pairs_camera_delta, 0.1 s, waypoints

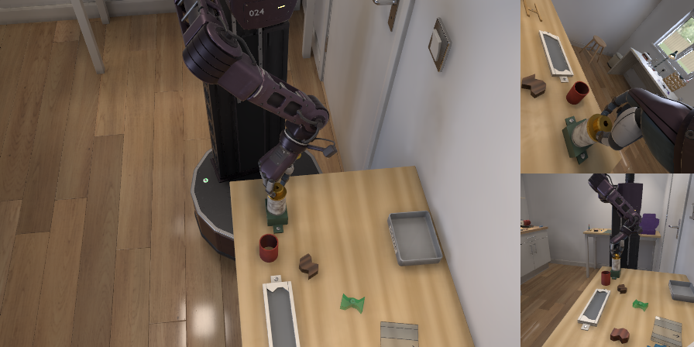R 40 33 1233, 1 58 81, -79 50 -35, 11, tips 10 23 104, 19 57 105, 6 36 57, -8 34 52, -18 33 47. Base. Camera 1146, -1 -58 -81

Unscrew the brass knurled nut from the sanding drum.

position x=+1 y=+0 z=-1 rotation rx=+0.1 ry=-0.1 rz=-0.2 grip=-11 thumb thumb_x=+6 thumb_y=+26 thumb_z=-10 index index_x=-2 index_y=-24 index_z=-9 middle middle_x=+0 middle_y=+0 middle_z=-2 ring ring_x=+0 ring_y=+0 ring_z=-2 little little_x=+0 little_y=+0 little_z=-1 | base forward=+0 left=+0 turn_left=+0.0
